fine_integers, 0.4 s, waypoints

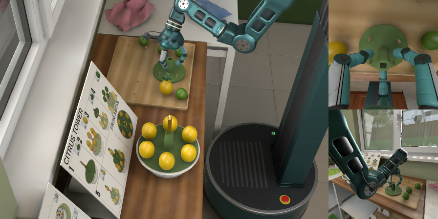R 465 -55 64, 0 0 -100, -53 -85 0, 45, tips 0 -31 153, 27 16 153, -26 15 153. Base. Camera 504 1354 1320, -1 -68 -74, -100 -2 4
46511,-5528,6355,30191,-8641,-28,4537,0,-3090,15274,2734,1578,15287,-2640,1524,15267,0,0,0

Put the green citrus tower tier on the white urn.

46418,-5551,6343,30196,-8635,-14,1826,0,-1555,15277,1475,787,15293,-1386,835,15273,10,-1,0
